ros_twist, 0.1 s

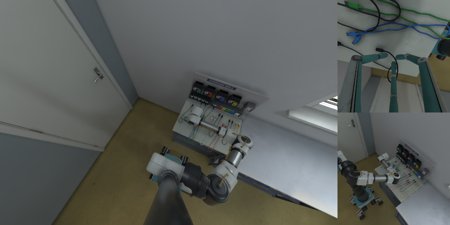R 492 15 828, 6 14 -99, -95 32 -1, 22, tips 0 -27 199, 11 7 199, -11 6 200. Base. Camera 38 19 1933, 38 18 -91, 41 -91 0

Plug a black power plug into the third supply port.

twist: {linear: {x: 0.034, y: 0.000, z: 0.035}, angular: {x: 0.10, y: -0.02, z: -0.65}}
gripper: {position: 0.022}
thumb: {thumb_x: 0.000, thumb_y: 0.000, thumb_z: 0.000}
index: {index_x: 0.000, index_y: 0.000, index_z: 0.000}
middle: {middle_x: 0.000, middle_y: 0.000, middle_z: 0.000}
cmd_vel: {linear: {x: 0.000, y: 0.000}, angular: {z: 0.00}}
